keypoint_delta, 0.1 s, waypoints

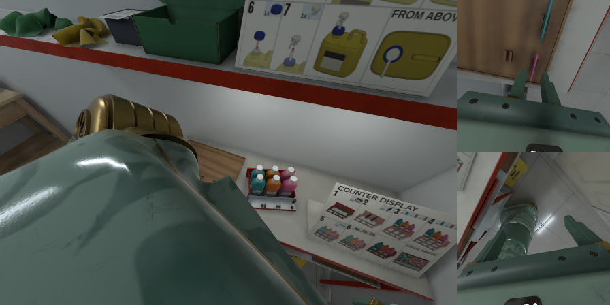R 399 603 -113, 0 100 0, 55 0 -84, 110. L -338 713 448, 1 100 0, -38 0 -92, 26. Base. Head 57 51. Camera 790, 0 78 62, 100 0 0

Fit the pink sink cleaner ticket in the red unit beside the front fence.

R500500500 L501502500498499500498499500 B500499500 E497500
